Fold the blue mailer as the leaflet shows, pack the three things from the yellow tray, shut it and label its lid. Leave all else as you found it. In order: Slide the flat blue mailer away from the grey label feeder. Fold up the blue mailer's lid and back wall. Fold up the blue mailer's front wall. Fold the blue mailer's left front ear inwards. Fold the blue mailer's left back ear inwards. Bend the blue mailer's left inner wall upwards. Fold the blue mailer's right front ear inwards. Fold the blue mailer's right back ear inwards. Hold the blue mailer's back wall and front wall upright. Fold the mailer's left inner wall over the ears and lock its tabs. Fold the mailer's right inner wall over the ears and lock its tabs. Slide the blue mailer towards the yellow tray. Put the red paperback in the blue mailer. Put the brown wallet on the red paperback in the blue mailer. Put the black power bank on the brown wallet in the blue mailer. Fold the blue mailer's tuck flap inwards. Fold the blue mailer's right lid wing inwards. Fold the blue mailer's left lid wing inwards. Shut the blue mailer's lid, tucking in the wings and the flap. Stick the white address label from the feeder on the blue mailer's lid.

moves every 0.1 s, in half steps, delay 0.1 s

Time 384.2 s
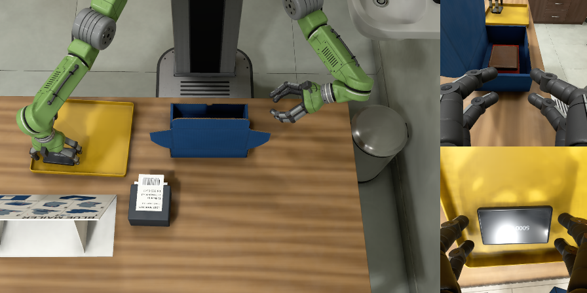C566 R387889412501600500599499489111t518436647i518564647m482564647r482437646e423815480 L557857442412547499500501600040t518528646i518472647m482472647r482528647e575813508

hold
R501500504
hold
hold
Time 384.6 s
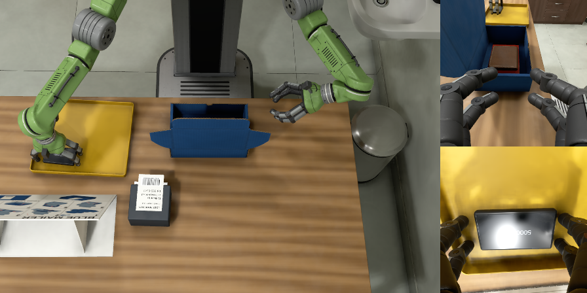C566 R387891412500600500599500489111t518436647i518564647m482564647r482437646e423815480 L557857442412547499500501600040t518528646i518472647m482472647r482528647e575813508

hold
hold
hold
R503496504
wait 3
Rt500506500i500495500m500495500r500506500
Rt500512500i500490500m500489500r500512500
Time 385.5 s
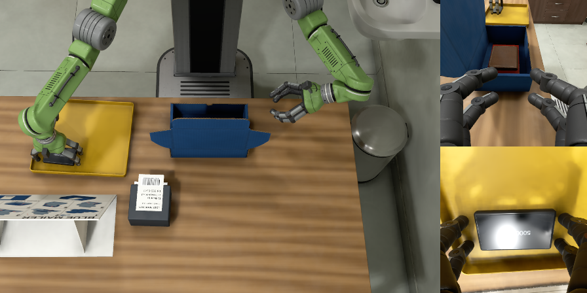C566 R387891412500600500599500489111t518436647i518564647m482564647r482437646e423815480 L557857442412547499500501600040t518528646i518472647m482472647r482528647e575813508

Ri500489500m500489500
Ri500496500m500495500r500505500
Rt500499501i500493501m500492501r500508501
Rt500510502i500477501m500476501r500524501
Rt500522500i500462497m500461497r500539496
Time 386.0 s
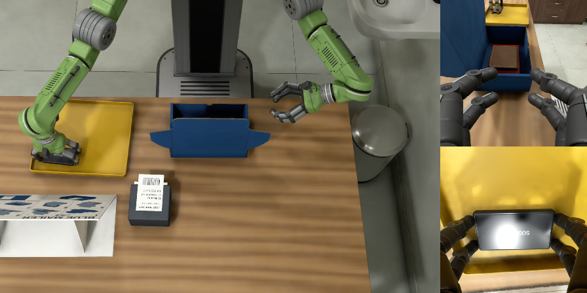C566 R387891412500600500599500489097t518444647i518557647m482557646r482444646e423815480 L557857442412547499500501600040t518528646i518472647m482472647r482528647e575813508

Rt500526499i500460496m500459496r500543495
R500490502
R500476502r500543495
R503446504
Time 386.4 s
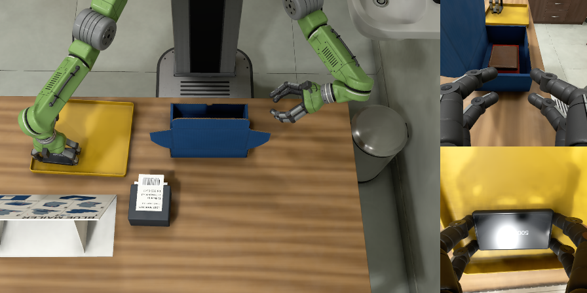C566 R387890412500600500599500489093t518445648i518555647m482555647r482445647e423815480 L557857442412547499500501600040t518528646i518472647m482472647r482528647e575813508

R507406507
R529398514
R567420529500498500500t500524499i500462496m500461496r500542495
R596454542502496500500
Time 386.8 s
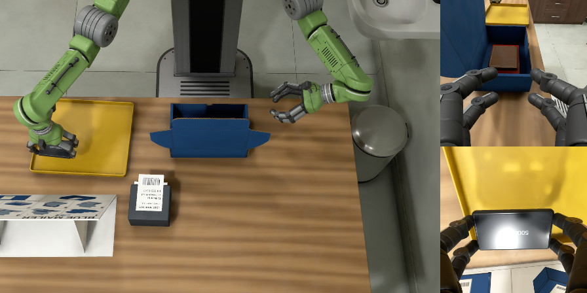C566 R389874413500600499599500489093t518445648i518555647m482555647r482445647e426814483 L557857442412547499500501600040t518528646i518472647m482472647r482528647e575813508

R611476547502494500500
R616490548502494500500t500523499i500463497m500462496r500541495
R618494548504494497500
R616492548504494497500
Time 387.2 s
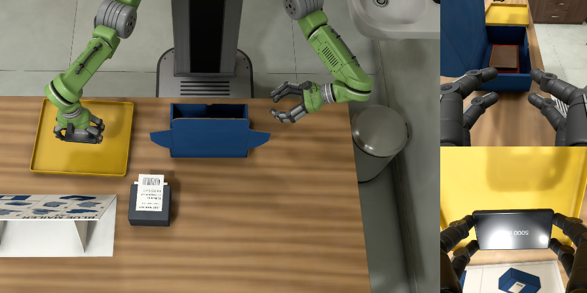C566 R412868422499600498600501493093t518445647i518555647m482555647r482445647e439821495 L557857442411547499500501600040t518528646i518472647m482472647r482528647e575813508

R616492550502494498500
R619494545502496498500t500522500i500464497m500463497r500540496
R620496537504496497500
R621496524504496497500
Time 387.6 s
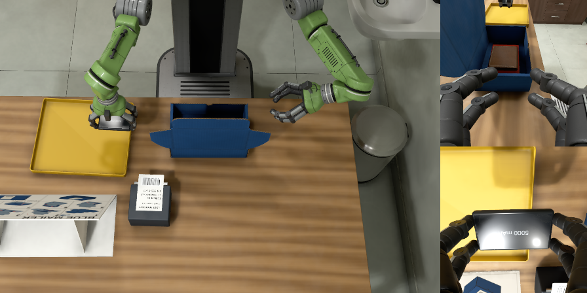C566 R433866431499600498600501496093t518445647i518555647m482555647r482445647e450823507 L557857442411547499500501600040t518528646i518472647m482472647r482528647e575813508

R625498511
R625500503
R626500499502498498500
R626498499
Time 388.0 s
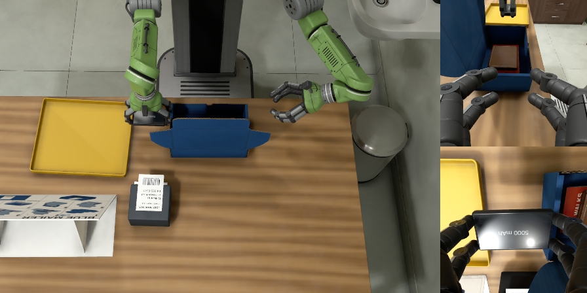C566 R459866435499600499600501498093t518445648i518555647m482555647r482445647e458821510 L557857442411547499500501600040t518528646i518472647m482472647r482528647e575813508

R624498499
R626500499
R624502499
R606526497
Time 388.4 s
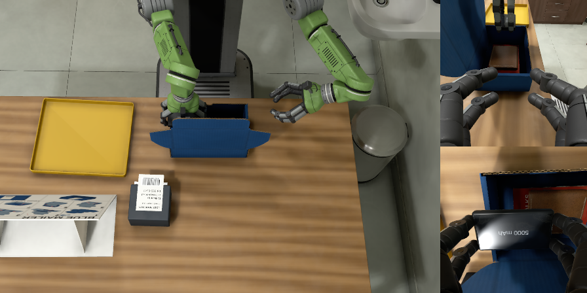C566 R490866434499600500600501499093t518445648i518555647m482555647r482445647e467818507 L557857442412547499500501600040t518528646i518472647m482472647r482528647e575813508

R570566494
R536576495500498498500
R512550498
R500526502
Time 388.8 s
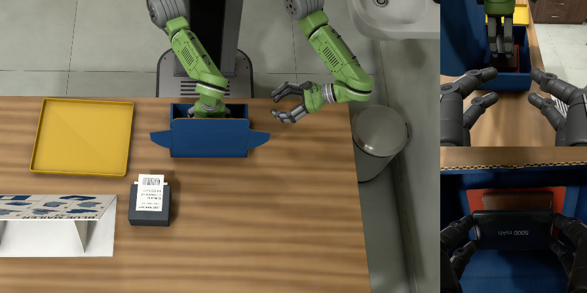C566 R506877433499600501600501500093t518445648i518555647m482555647r482445647e474821502 L558858442411546499500501600040t518528646i518472647m482472647r482528647e575813508

R496522503
R498518502
R498510502
hold
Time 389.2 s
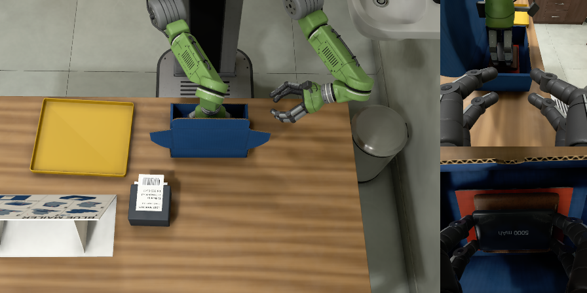C566 R506883433500600500600500500093t518445648i518555647m482555647r482445647e474823503 L557857442411547499500501600040t518528646i518472647m482472647r482528647e575813508

hold
hold
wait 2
R496498501
hold
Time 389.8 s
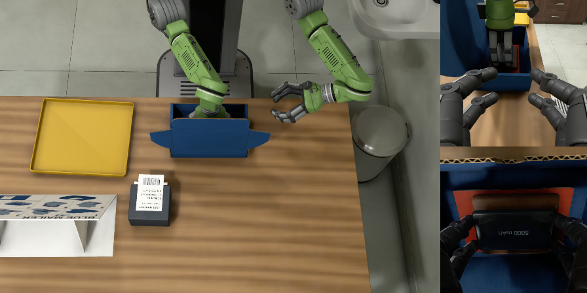C566 R507883433500600500600500500093t518445648i518555647m482555647r482445647e474823503 L558857442411546499500501600040t518528646i518472647m482472647r482528647e575813508

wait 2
R496500503t500511500i500482500m500481500r500520500
Rt500501500i500500501m500500501r500500501
Rt500499500i500501500m500501500r500499500
Rt500499500i500501500m500501500r500499500
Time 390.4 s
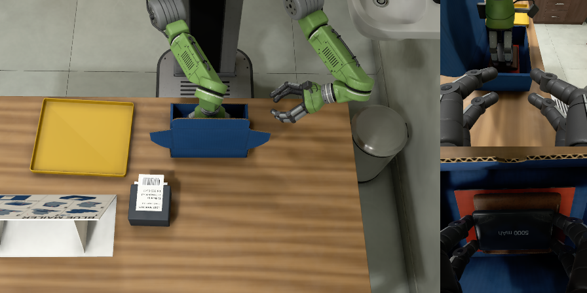C566 R506883433500600500600500500094t518444647i518555647m482555647r482445647e473824503 L558857442411546499500501600040t518528646i518472647m482472647r482528647e575813508

Rt500498500i500501500m500501500r500499500
Rt500498500i500502500m500502500r500498500
Rt500497500i500503500m500503500r500497500
Rt500497500i500502500m500502500
Ri500501500m500501500
hold
R498480502
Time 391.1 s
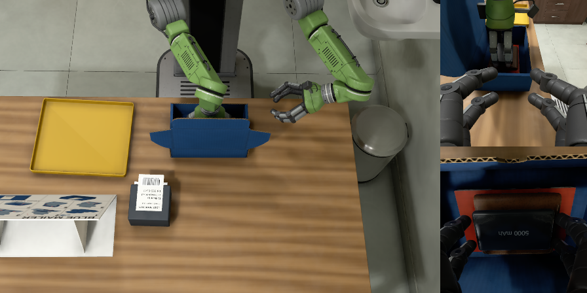C566 R506883433500600500600500500104t518439647i518560647m482560647r482440647e473824503 L558857442411546499500501600040t518528646i518472647m482472647r482528647e575813508

R498448502
R487418509503510495500
R465400517508526488500
R444404517516546476500 L480504500
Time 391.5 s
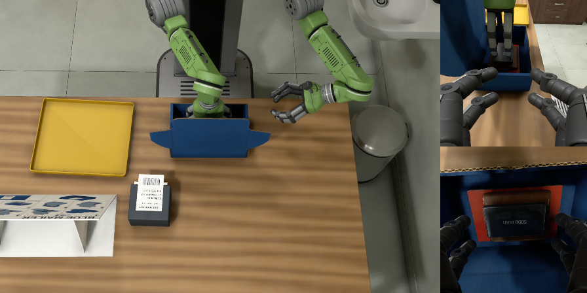C566 R505871434502600501600498495105t518439647i518560647m482560647r482440647e473820503 L558858442411546499500501600040t518528646i518472647m482472647r482528647e575813508

R433426510525568464500m500501500 L446516497e477532509
R429446500532580459500t500501500e443468491 L423524493
R428454496534584456500e444496495 L416528490e481524508
R428454496532586457500t500501499i500501499 L419530492
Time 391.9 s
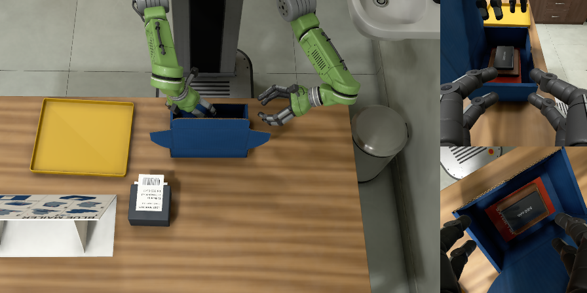C566 R494857436527596509586481452104t518439647i518560647m482560647r482440647e463810504 L548861441411547500500501600040t518528646i518472647m482472647r482528647e570818509

R431454500532586457500 L422534497
R433454503532586455500 L441542502e478542511
R433454503530586455500 L474550503
R449466502524566467500 L494544501
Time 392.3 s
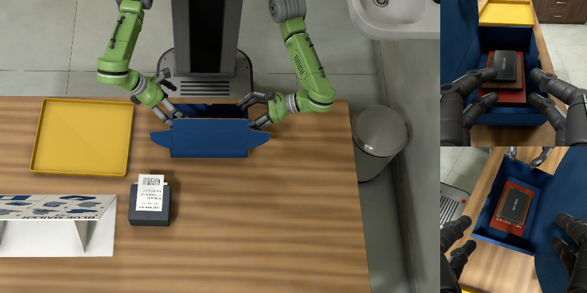C566 R480847435560580501532478408104t518440646i518560646m482560647r482440647e452809510 L532869439412547500500501600040t518528646i518472647m482472647r482528647e565823511

R476484501513530483500
L503518504r500497500
R503502495500500500500 Lm500498501r500497500
L503518504m500497501r500496500
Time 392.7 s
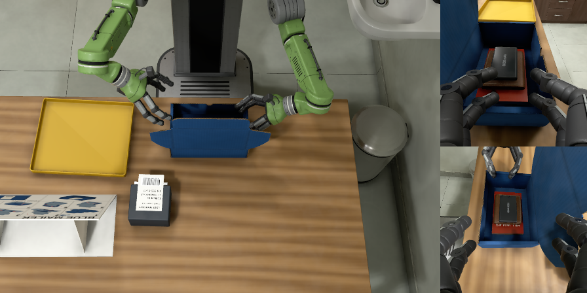C566 R473842435571570490500486401104t518440646i518561646m482560647r482440647e449812514 L532872439412547499499501600040t518528646i518472647m482473646r482529646e565826510

Lm500495501r500494500
Rt500516502i500485502m500487502r500514502 Lm500494501r500492500
Rt500523502m500485502 Lm500494501r500491500
Rt500522501i500486501m500485501r500515501
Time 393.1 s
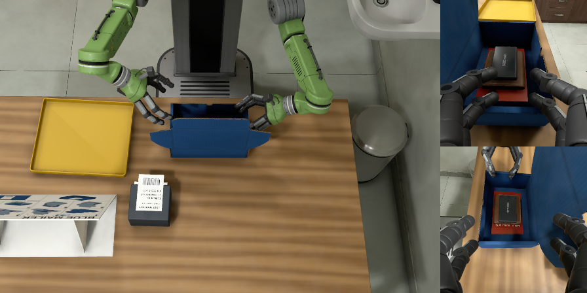C566 R473842435571570489500485401088t518449648i518553647m482554648r482446648e449812514 L532872439412547499499501600040t518528646i518472647m482472647r482528647e564826511

Rt500517499i500486500m500485500r500514500
Rt500512498i500486500m500486500r500514500
Ri500486499m500487499r500514499
Rt500502499i500490498m500490498r500511498
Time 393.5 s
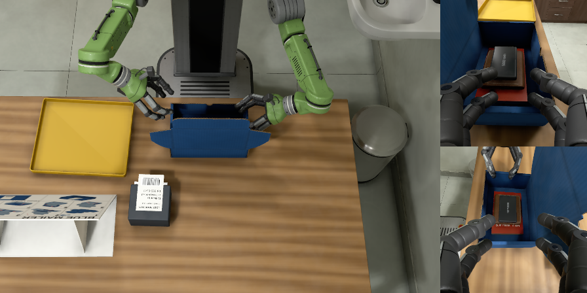C566 R473842435571570489500485401048t518471647i518536648m482536649r482464648e449812514 L532872439412547499499501600040t518528646i518472647m482471647r482528647e564826511

Ri500494499
hold
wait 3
R505502495
R507502493
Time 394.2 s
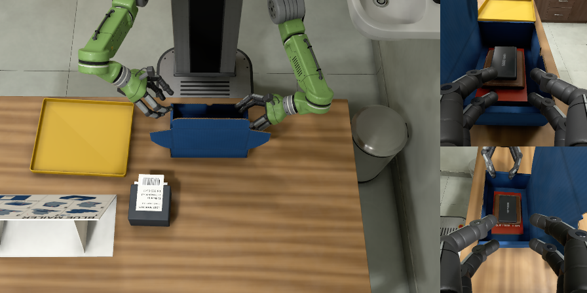C566 R473842435571570489500485401040t518472646i518528647m482528647r482472646e449812514 L532872439412547499499501600040t518528646i518472647m482471647r482528647e564826511

hold
hold
hold
R486486470502498487500e482506463 Le500504500
R470472441501496473500e463496430
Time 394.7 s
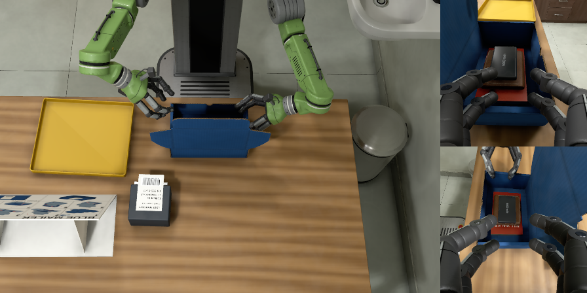C566 R474842434571570490500485401040t518472646i518528647m482528647r482472646e449812513 L532872439412547499499501600040t518528646i518472647m482471647r482528647e564826511

R461464426501496467500e455478417
R463464426500496467500
R463464430500496467500
R475466436500498469500
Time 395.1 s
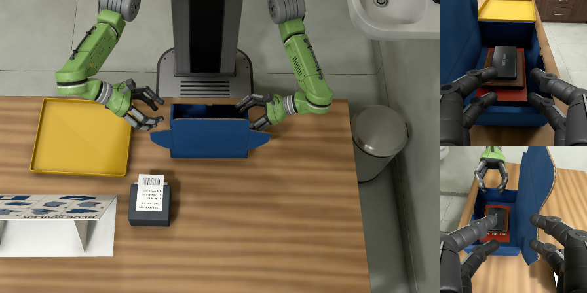C566 R467834421584553493501486401040t518472646i518528647m482528647r482472646e440808497 L532872439412547499499501600040t518528646i518472647m482470647r482527647e565825511

R529480460498500482500
R589500486495500495500
R623514504473502499500
R622516508447502500500
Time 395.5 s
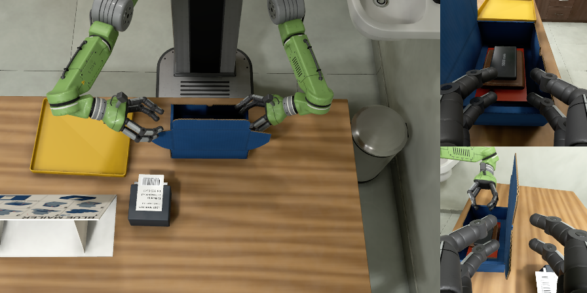C566 R472830412591540495501485401040t518472646i518528647m482528647r482472646e439806488 L532872438412548499499501600040t518528646i518472647m482470647r482526647e565825510

R580518510431500500500
R533514510424500499500
R508514509422500497500
R504514509420500498500
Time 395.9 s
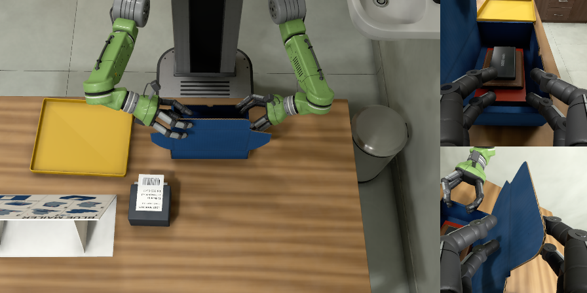C566 R489833414591534477501443418040t518472646i518528647m482528647r482472646e448821502 L532872439412547499499501600040t518528646i518472647m482469647r482525647e565825510

R505518515420500500500
R504520520420500500500i500497500
R502526520422500499500i500492499r500502501
R499532516428500498500i500487498r500504501 Lm500509498r500508499
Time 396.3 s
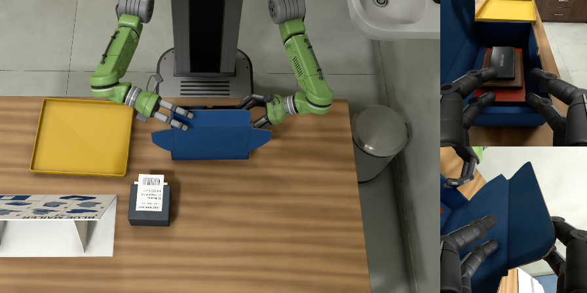C566 R490835417591515462500407464045t518472646i518533648m482528647r482470646e450832514 L532872439412547499499501600040t518528646i518472647m482467647r482523647e565825510

R500540512441500500500i500486497r500504501 Lm500513497r500508499
R502546508457500500500i500486497 Lm500514497r500508499
R501550504476500501500i500486497r500495501 Lm500512497r500511500
R500544500494500501500i500496499r500493500 Lm500508499r500511502
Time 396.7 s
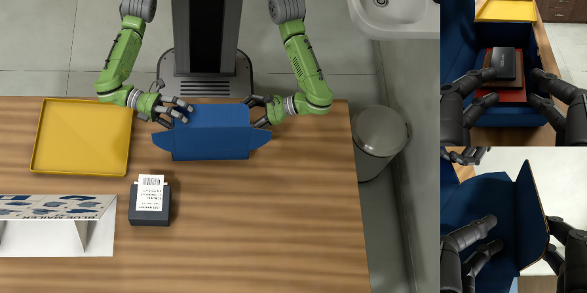C566 R490840420591499459500400503043t518472646i518531647m482528647r482478646e451839520 L532872438412547499499501600040t518528646i518472647m482473646r482526645e565825510

R495500497510500500500i500493498r500496499e497508496 Lm500503501r500507502e501504504
R481460498522500500500m500494499
R440450496537500501500i500491497m500491498
R403466495551498500500i500491497m500497499
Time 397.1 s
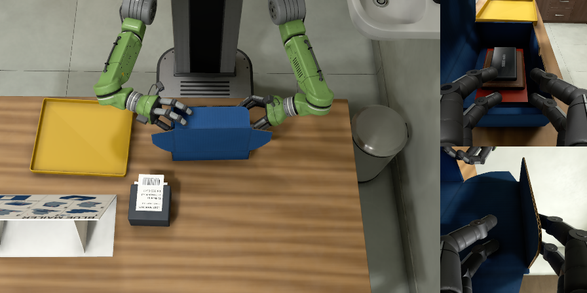C566 R489843419591498459500400505042t518472646i518530647m482530647r482472647e450840519 L532872438412547499499501600040t518528646i518472647m482477646r482529646e565825510

R398484488557498490500i500493498m500501500r500501500
R411496481557498480500i500498500
R420500477556500476500i500504502m500502501
R425506474558502476500i500506502
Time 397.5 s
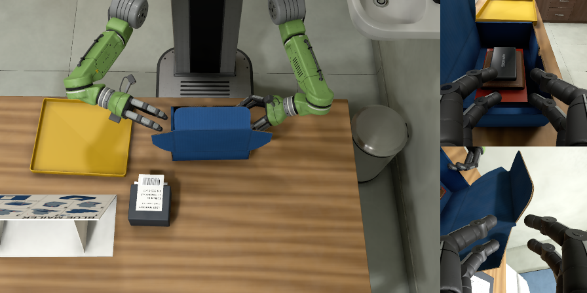C566 R468837417592508461493407464033t518472646i518521644m482526646r482472646e442834511 L532872438412547499499501600040t518528646i518472647m482476646r482529646e565825510

R428528457573508469500
R437550441589514464500i500503501
R468562433597516464500
R503562434596514470500i500501500
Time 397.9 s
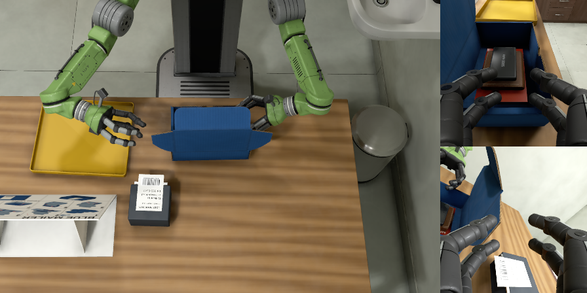C566 R452843408592507461472443423038t518472646i518527646m482528647r482473646e432827498 L532872438412547498499501600040t518528646i518472647m482476646r482529646e565825510

R536546458576508485500
R554526487551500498500
R546512523525504501500
R526504550504512501500
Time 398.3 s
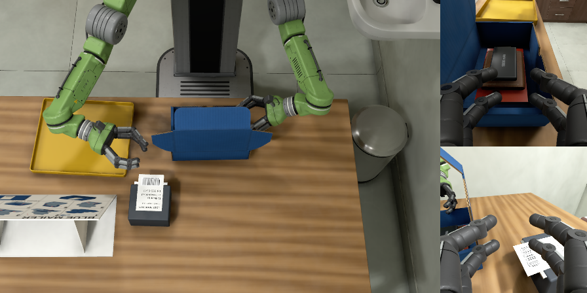C566 R455853399591514462462494407039t518472646i518528647m482528647r482473646e431821489 L532872438412547499499501600040t518528646i518472647m482477646r482529646e565825510

R519502565498522500500e547552609
R521498571498528500500t500499501e556554623 Le500512502
R532500569498524500500t500498502r500497501e556542615
R546500558498516498500t500496502r500494502
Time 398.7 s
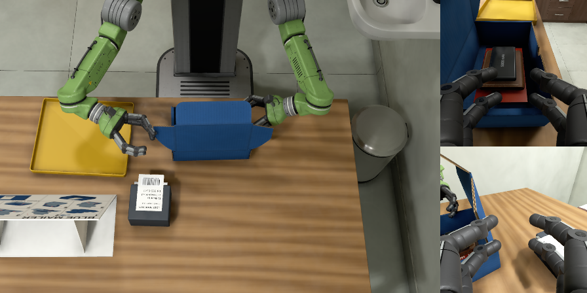C566 R460854410585517450450499414037t518474646i518528647m482528647r482475646e441831510 L532872438412547499499501600040t518528646i518472647m482477646r482529646e565825510

R557500539498510498500t500495501r500492502
R560500525t500495500r500491502
R559500509500502500500r500497500
R554500495500502500500t500495499r500503499
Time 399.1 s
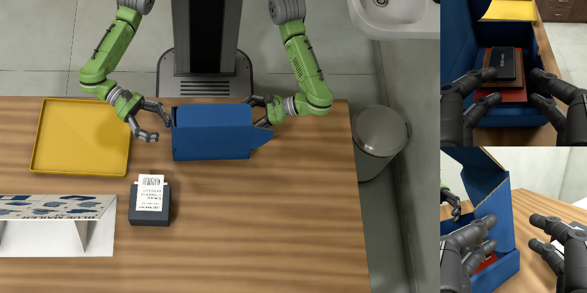C566 R471854419580517443442499418039t518472647i518528647m482528647r482468648e450834526 L532872438412547499499501600040t518528646i518472647m482477646r482529646e565825510

R509500496r500505499
R456500503498498500500t500498500r500504499
R450498506t500502500
R478500502500498500500t500505501
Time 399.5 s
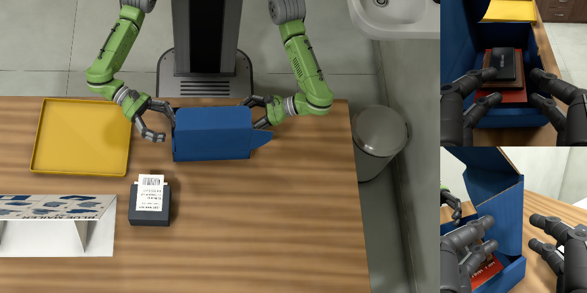C566 R472854419580517442442499419043t518469646i518528647m482528647r482471647e450835526 L532872438412547499499501600040t518528646i518472647m482478646r482529646e565825510

Rt500507501r500501500
Rt500507501
R502498502t500503501
Rt500498500
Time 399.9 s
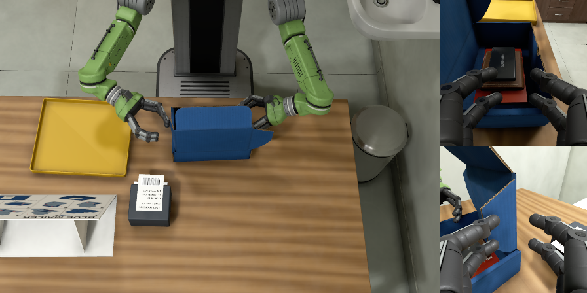C566 R469854419581517443443499418034t518477647i518528647m482528647r482472647e449835525 L532872438412547499499501600040t518528646i518472647m482478646r482529646e565825510

Rt500495500
R501498504t500491499
Rt500488499
Rt500488498
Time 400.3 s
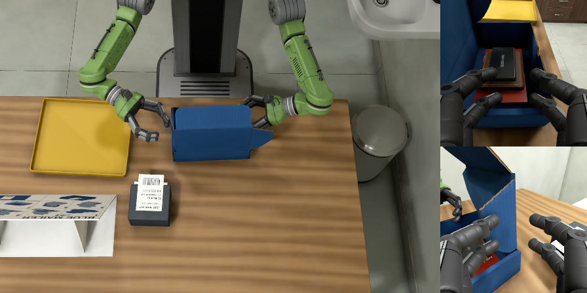C566 R469854420581517443443499418037t518474647i518528647m482528647r482472647e449835525 L532872438412547499499501600040t518528646i518472647m482478646r482529646e565825510

Rt500492499
Rt500499501
Rt500503502
R498500498500496500500
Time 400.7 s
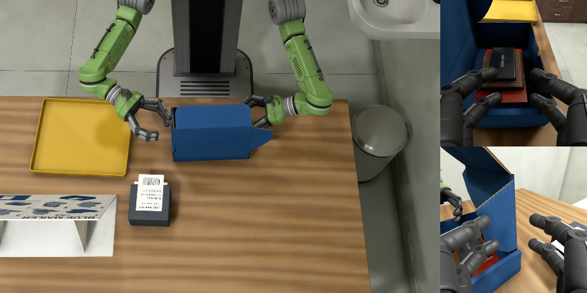C566 R469854420581517443443499418047t518464645i518528647m482528647r482472647e449834525 L532872438412547499499501600040t518528646i518472647m482478646r482529646e565825510

R481504486498482500500e470484445
R464508473496466501500e445464399
R455508468494460501500e432450375
R462510491498458509500e441450398
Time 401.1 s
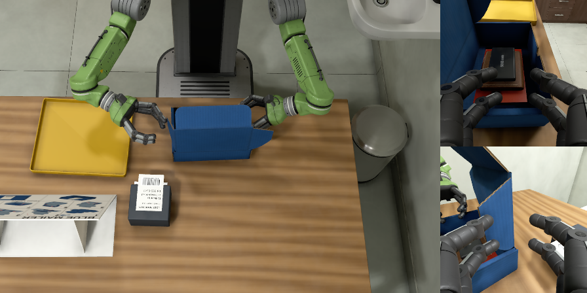C566 R467854418585516451450498413044t518468647i518528647m482528647r482472647e443831514 L532872438412547499499501600040t518528646i518472647m482477646r482529646e565825510

R482512542505456525500e470458451 Le499510504
R500516582510456539500
R507520596511456543500
R527520584509462537500
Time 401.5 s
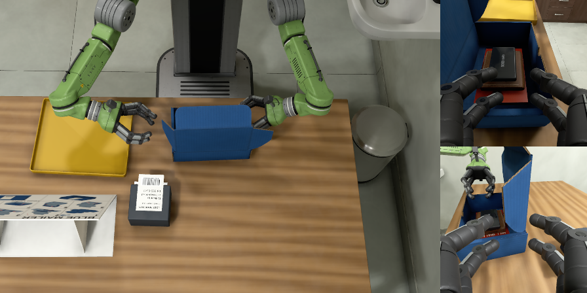C566 R460858424594529484484495401044t518468647i518528647m482528647r482472647e436822502 L532872438412548499499501600040t518528646i518472647m482479646r482530646e565825510

R560520555507476523500
R586526530504488511500
R595534515503494504500
R577542509 L519502513498498502500
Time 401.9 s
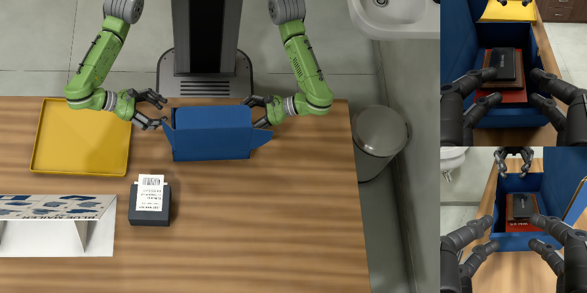C566 R471864438588547502503499400044t518468647i518528647m482528647r482472647e443822507 L532872438412547499499501600040t518528646i518472647m482478646r482529646e565825510

R540552504 L555474518498494502500
R513546502 L584450503497490507500m500492500r500497500
R501534506m500503500 L594446473494484511500r500492500
Rm500506501r500504501 L594460442493482516500m500494500r500494500
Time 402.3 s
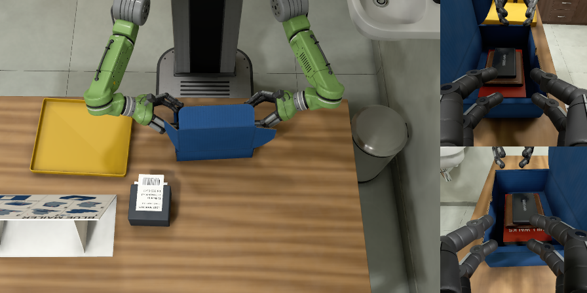C566 R481870438589546503505499400044t518468647i518528647m482525646r482470646e446826508 L542867440411546495495501600040t518528646i518472647m482477646r482532647e567822512

Rm500507501r500505502 L577476437495484515500m500499500r500499500
Rm500507502r500505502 L541490461498490509500
R497504495m500506502r500506502 L497502495500500500500
Rr500506502 L485504505
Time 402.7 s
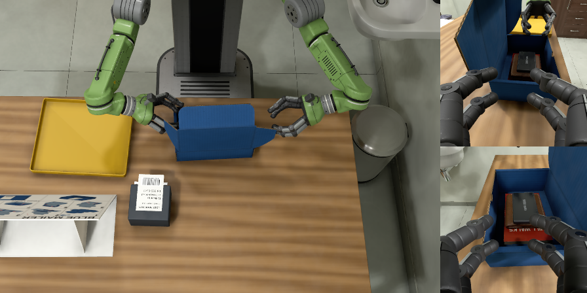C566 R481871438588547503504499400044t518468647i518528647m482526646r482471646e446826508 L557860430408536484484504599040t518528646i518472647m482472646r482527647e577819504

R499506496
Rm500500499r500499498
Rm500501500r500496498
Rm500502500r500495498
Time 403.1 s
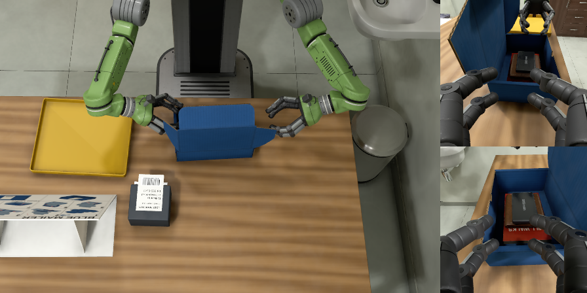C566 R481870437588547504505500400044t518468647i518528647m482527646r482471648e446826507 L555861430408537485485504599040t518528646i518472647m482472646r482527647e576820505

R499516504m500504501r500498498 L514496489500496502500
R498532509m500506502r500502499e500504502 L536490468499490506500e525502474
R498538513m500507502r500505500 L547484441496482513500
R498538513502500502500m500503501r500504502 L546478413496476519500
